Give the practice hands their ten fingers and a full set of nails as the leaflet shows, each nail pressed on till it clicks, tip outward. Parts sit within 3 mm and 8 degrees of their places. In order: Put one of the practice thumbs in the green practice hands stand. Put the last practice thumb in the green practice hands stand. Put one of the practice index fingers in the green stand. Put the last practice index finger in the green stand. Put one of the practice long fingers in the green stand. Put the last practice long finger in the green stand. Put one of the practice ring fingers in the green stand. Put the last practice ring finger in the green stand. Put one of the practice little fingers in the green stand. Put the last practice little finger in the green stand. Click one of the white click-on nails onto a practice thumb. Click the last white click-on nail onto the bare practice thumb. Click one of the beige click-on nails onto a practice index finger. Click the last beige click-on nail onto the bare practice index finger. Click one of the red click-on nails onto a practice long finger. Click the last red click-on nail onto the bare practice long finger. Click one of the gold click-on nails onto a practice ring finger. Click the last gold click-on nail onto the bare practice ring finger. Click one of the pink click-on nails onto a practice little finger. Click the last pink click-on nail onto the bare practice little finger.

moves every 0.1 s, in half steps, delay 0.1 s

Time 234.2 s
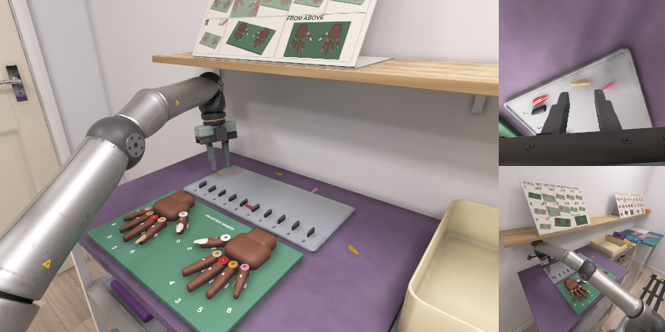C525 R479601454508598484589500545031e438549380

R500522496
R501514497
R500506500
R500502500
R500500500500498500497
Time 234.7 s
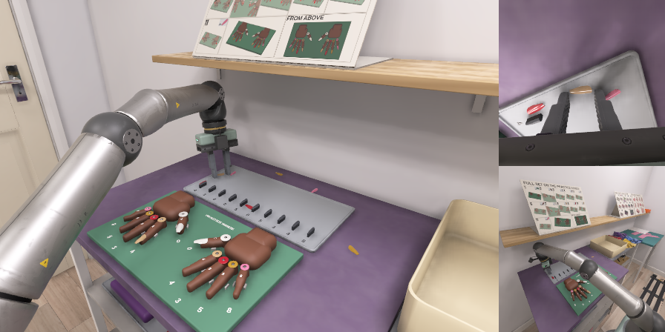C525 R479604453508598485589500545031e438548380

hold
R500500500500500500497
hold
R500496500
R500476500
R499458494500502500500
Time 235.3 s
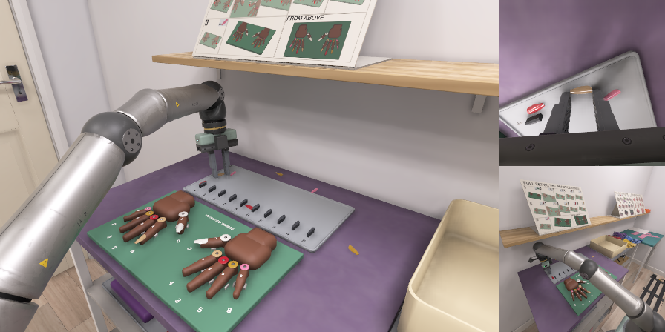C525 R479603453508598484589500546027e438548380

R496466467500510500500
R492486438503518501500
R487494423503522501500
R486496421500524500500e469422441
R486496425500524500500
